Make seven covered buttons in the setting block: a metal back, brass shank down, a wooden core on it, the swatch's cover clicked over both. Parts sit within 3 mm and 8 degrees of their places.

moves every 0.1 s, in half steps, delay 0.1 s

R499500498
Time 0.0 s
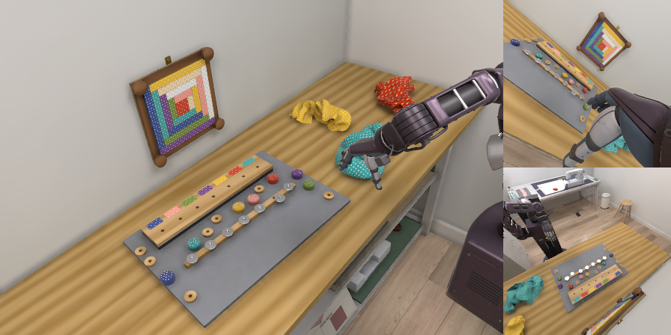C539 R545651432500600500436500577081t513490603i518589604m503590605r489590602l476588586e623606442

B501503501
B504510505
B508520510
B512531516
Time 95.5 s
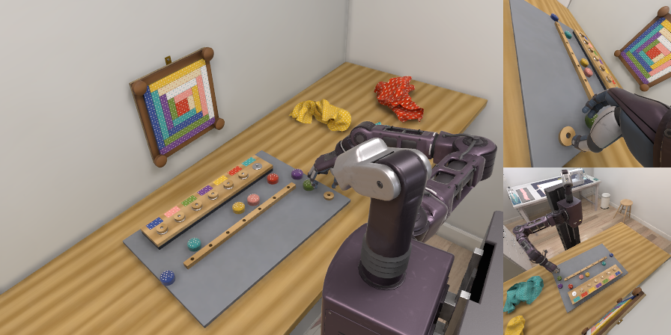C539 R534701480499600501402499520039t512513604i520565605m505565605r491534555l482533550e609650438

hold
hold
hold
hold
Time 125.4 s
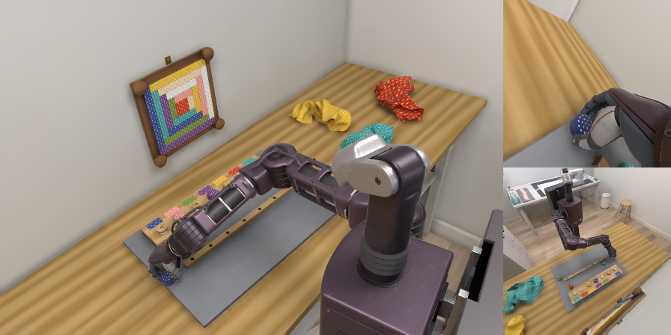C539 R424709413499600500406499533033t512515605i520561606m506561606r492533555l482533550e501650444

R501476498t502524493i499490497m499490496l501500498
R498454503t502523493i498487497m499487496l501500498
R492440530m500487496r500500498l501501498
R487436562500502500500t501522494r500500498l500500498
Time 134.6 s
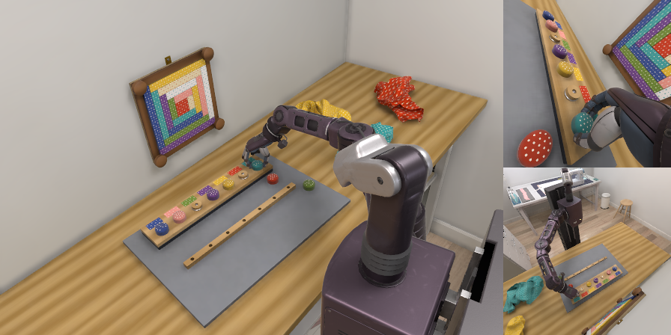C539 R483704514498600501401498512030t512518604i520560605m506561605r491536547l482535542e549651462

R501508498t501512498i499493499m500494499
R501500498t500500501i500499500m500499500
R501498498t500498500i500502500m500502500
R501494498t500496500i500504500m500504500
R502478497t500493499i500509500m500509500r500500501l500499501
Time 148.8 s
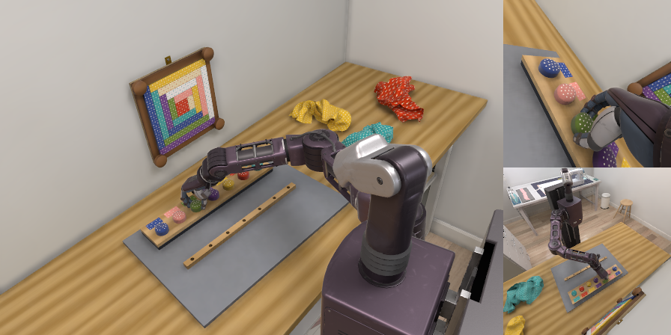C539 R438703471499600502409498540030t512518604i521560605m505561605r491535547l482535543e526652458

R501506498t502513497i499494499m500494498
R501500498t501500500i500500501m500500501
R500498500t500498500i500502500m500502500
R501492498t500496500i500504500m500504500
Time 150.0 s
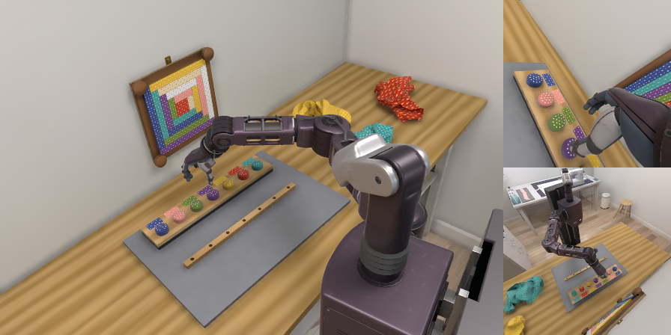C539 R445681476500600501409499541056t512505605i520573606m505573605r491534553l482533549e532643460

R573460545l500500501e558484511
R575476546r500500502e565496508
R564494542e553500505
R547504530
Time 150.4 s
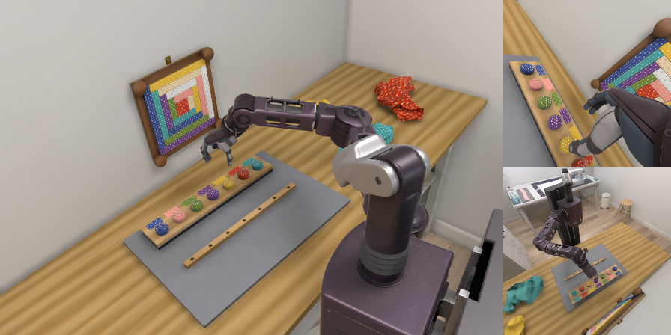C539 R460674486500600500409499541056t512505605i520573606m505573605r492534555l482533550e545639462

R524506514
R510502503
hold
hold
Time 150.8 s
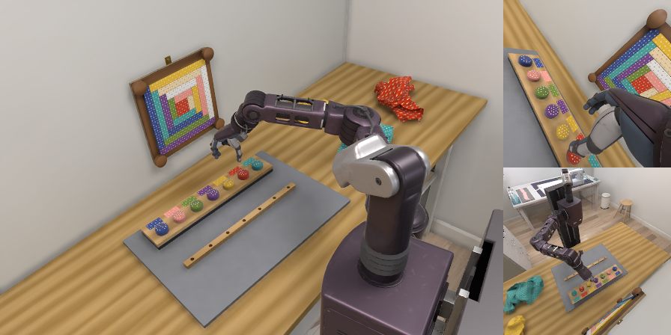C539 R464675489500600500409500540056t512505605i520573606m505573605r492534555l482533550e550640463

hold
hold
hold
hold
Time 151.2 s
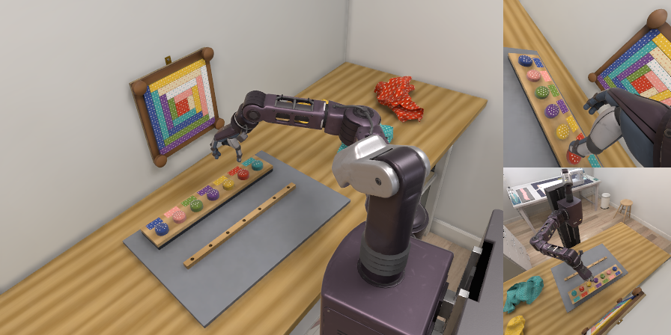C539 R464675489500600500409500541056t512505605i520573606m505573605r492534555l482533550e550640463

hold
hold
hold
hold
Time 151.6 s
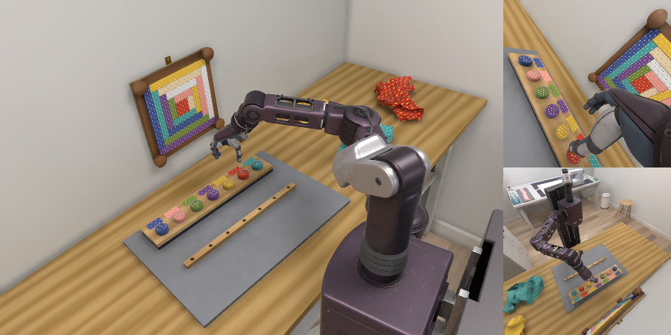C539 R464675489500600500409500541056t512505605i520573606m505573605r492534555l482533550e550640463

done
